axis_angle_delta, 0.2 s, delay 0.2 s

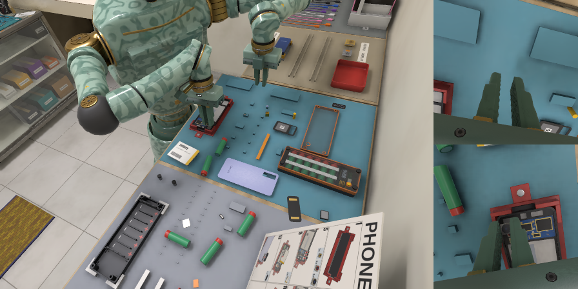R 437 -33 43, 17 -9 -98, -87 -48 -11, 12. L 424 200 72, 1 0 -100, 87 49 1, 14. Base. Camera 941 -293 610, -56 31 -77, 57 81 -9

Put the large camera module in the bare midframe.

right position: 0.0 -0.1 -1.1; gripper: 1.0
left position: 0.0 0.0 0.0
base: 0.0 0.0 0.0
